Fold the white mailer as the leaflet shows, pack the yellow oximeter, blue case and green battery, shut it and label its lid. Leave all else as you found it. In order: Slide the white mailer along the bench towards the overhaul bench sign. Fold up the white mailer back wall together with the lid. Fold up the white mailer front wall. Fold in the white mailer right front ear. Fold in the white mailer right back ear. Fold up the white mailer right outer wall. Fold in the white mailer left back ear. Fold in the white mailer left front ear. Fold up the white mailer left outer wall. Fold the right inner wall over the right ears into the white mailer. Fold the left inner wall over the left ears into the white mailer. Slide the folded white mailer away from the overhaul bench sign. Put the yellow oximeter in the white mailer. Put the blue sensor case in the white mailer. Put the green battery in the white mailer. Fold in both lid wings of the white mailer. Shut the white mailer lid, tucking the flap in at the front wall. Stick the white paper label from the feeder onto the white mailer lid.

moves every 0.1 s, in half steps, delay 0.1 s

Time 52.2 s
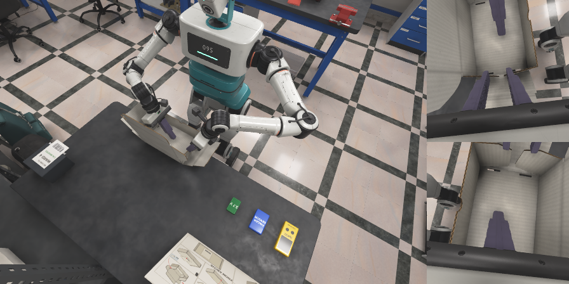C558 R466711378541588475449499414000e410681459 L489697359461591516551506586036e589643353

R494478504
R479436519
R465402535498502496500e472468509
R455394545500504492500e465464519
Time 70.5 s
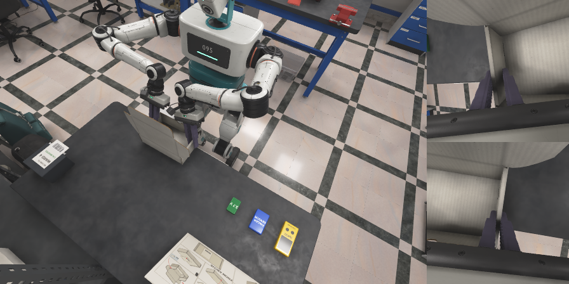C558 R441705393482594471413499550009e393637457 L491704364513588455419536546021e541619355

L502500500502500502509
L498476502509500522500
L502460502517502537540
L508430498513502528540e596468487
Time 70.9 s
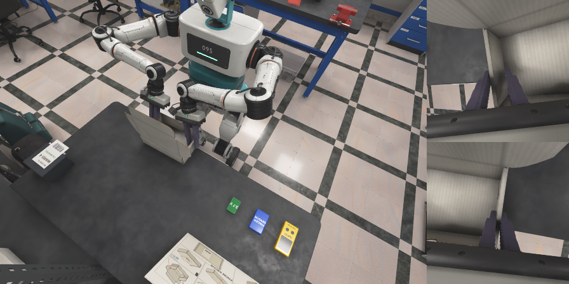C558 R441705392484594470413500549009e393637457 L491702364502591460416523548030e554618352

L518410493506500510540e566454502
L555432476502500504540e592470503
R498500496 L598468453500502504540e640500504
R491500472 L612494430500502504535e662526513
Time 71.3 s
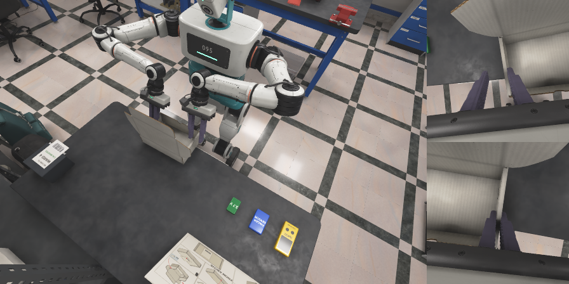C558 R441705392484594470413500549009e393637457 L499686360491593464414512550062e577612353

R478500447 L605506415500502504500e653534531
R470500435 L593512405500502504500
R470500435 L587514401
R472500435 L587516397500500502500
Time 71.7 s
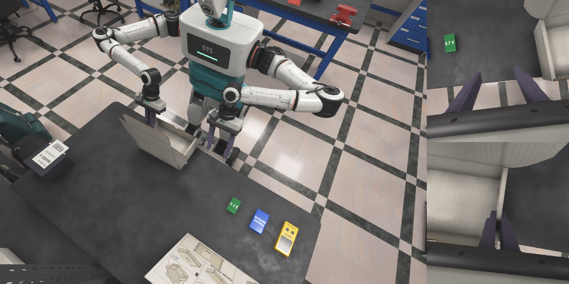C558 R436704381484594471413500549009e395637453 L522687341487592464415508552086e608621361

R472500435e513494474 L587514397500500504500
R472500435 L587514399500502504500
R474502441498502502521 L585514397498502504500
R483500463 L585512397
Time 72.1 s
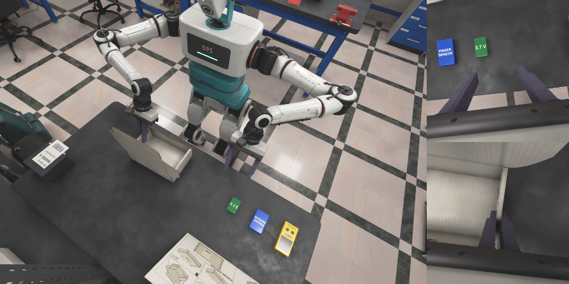C558 R431704368484594471413500549009e397636448 L539690321484592465415505552086e620627370

R494500488500500500500 L585514399498500502500
L585512397498502504500e506502508
R500492502 L585512397498502504500e498496498
R498454502 L583512397498502504500
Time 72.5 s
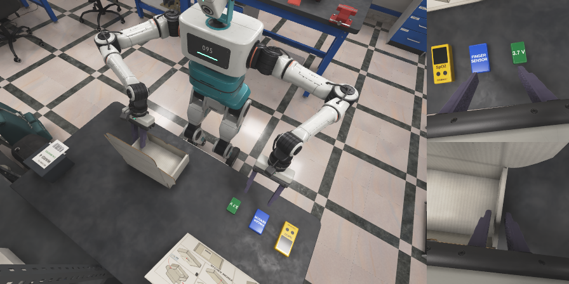C558 R429704364484594471413500549030e399636446 L560694296481592465415503553086e625629374

R494414502498496502540 L583514399
R478410505498476504540 L581512401498500502500
R460428511498454506535 L575512406498500504500
R448442512496438506500 L546508439
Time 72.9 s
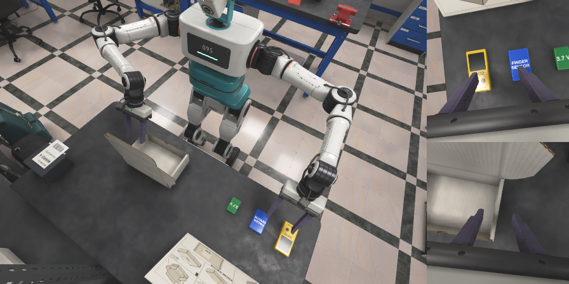C558 R426688365485593467407499538080e395629452 L579697274478591465416500554086e617630367

R446450512494432508500 L513502476
R446454514494430510500
R446454514496428510500
R444454512496428510500
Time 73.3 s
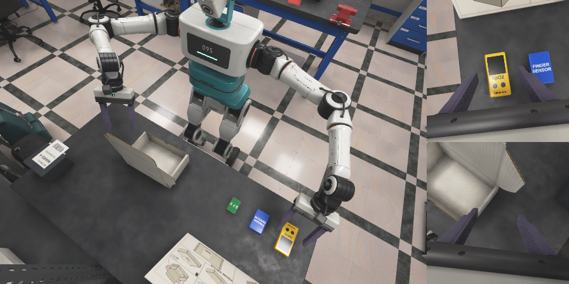C558 R414677368499591459401493488086e390628466 L583697269477591464416500554086e615630365

R444456514494428510500
R445456516494428510500
R447456516494430510500
R466470511496452506500 L500500500
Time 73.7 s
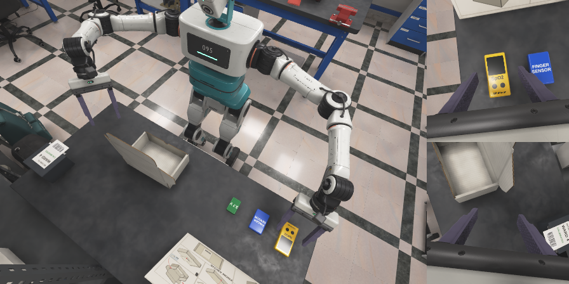C558 R401667371516590459422485439086e389627470 L583697269477591464416500554086e615630365

R488490504500480504500
hold
hold
L502526498
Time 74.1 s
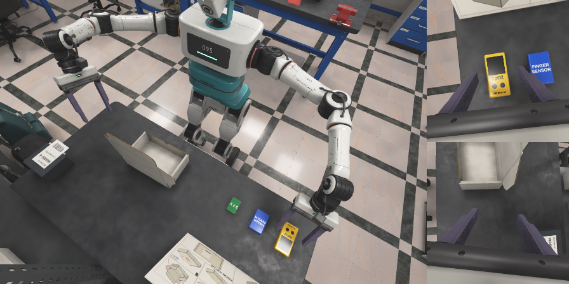C558 R399664372520590461433483428086e389627469 L583697268477591464416500554086e616630366

L502554496
R500500500 L502566494500498500500
L502558494500498500464
L502534498
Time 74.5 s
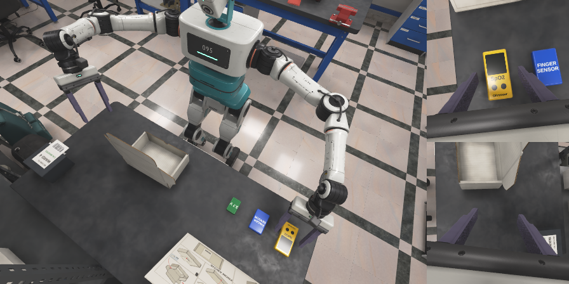C558 R399664372519590461433483428086e389627469 L583708268478591464415500553086e613634364

hold
hold
L500500500
hold
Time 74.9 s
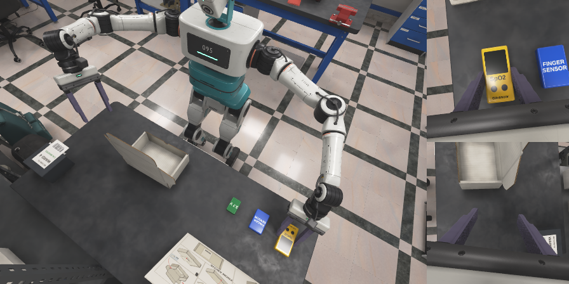C558 R398664372519590461433483428086e389627469 L584711267478591464415500553055e613634364

L498492500
L498452502500500500493
L490412506500500500504
L459410527e519468517
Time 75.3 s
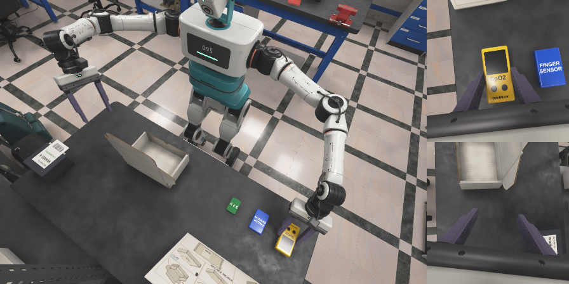C558 R399664372519590461433483428086e389627469 L583701268478591464415500553055e615631365

L426436550e525476523
L406464565500498500500e521486519
L394484575e512492510
L387492576e500494500
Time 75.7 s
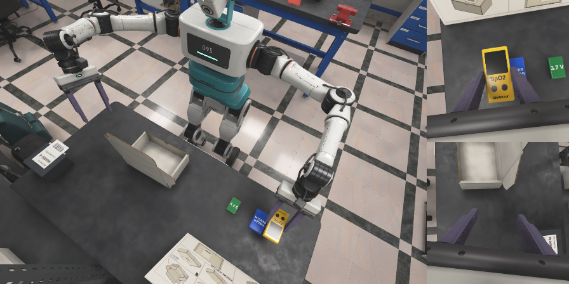C558 R398664372519590461433483428086e389627469 L563692281479591463415501552055e619627369

L387492576502498502500e488490492
L387492576e480488485
L389490576e471484479
L389492576
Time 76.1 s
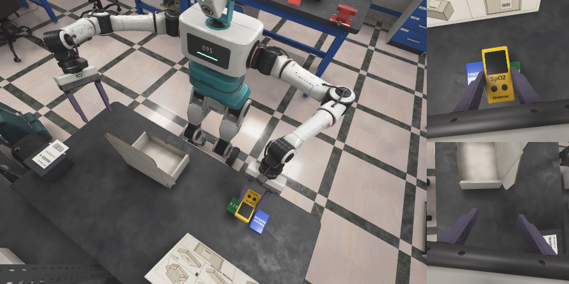C558 R398664372519590461433483428086e389627469 L539690298479591463414500551055e615625365

L389492576500498500500
L390492574
L390492574502498502500e427474466
L388492574502498502500e417470467
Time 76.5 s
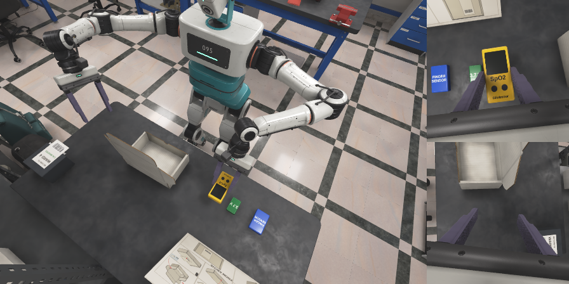C558 R398664372519590461433483428086e389627469 L514689314479591463413500550055e601620358

L390494572e401476469
L392496567e399482475
L394496563e397484483
L394498559e392486491
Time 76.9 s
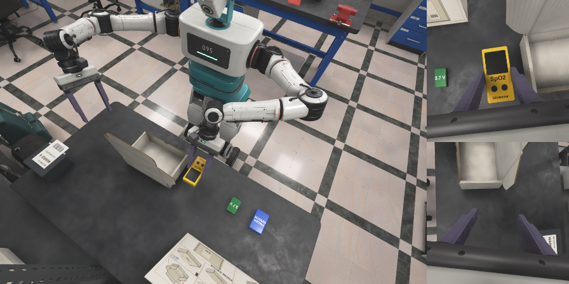C558 R398664372519590461433483428086e389627469 L490688329480591463413501549055e578615352

L394500559e390490498
L394500557e390494506
L394500557
L394498557
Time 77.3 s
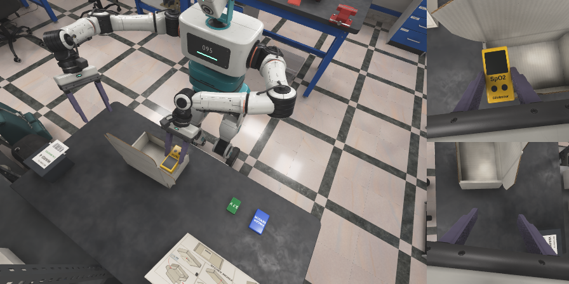C558 R398664372519590461433483428086e389627469 L467688342480591464413500549055e553614353

L394498557
L394500557
L402500553
L439500532
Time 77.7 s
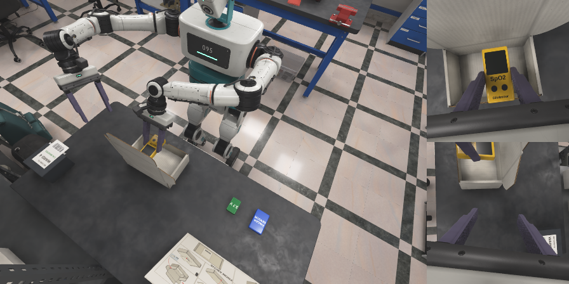C558 R398664372519590461433483428086e389627469 L444688354480591464413501549055e530616362

L480498509
L500498498500500502500
hold
L500504498
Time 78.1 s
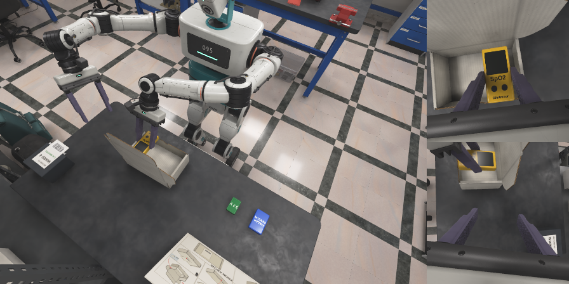C558 R399664372519590461433483428086e389627469 L441688355479591463413500549055e527616363

L494532488
L491564480
L494582486
L498580496e488536502
